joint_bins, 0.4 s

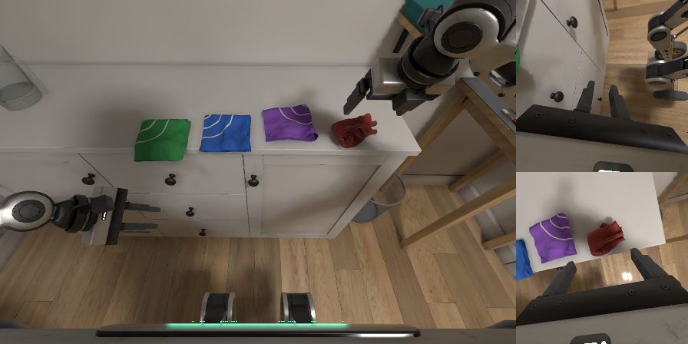R joints 59 53 -48 118 59 -97 52, 475 -242 936, 43 -1 -91, -2 -100 0, 100. L joints 41 86 -85 120 101 -22 -91, 318 250 744, 28 -58 -76, -92 7 -39, 27. Torso joints 353. Base. Head 0 54. Camera 113 0 1216, 58 0 -81, 0 -100 0

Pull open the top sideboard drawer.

127 128 128 128 128 129 128 231 61 89 202 124 39 117 236 63 129 128 128 128 128 128
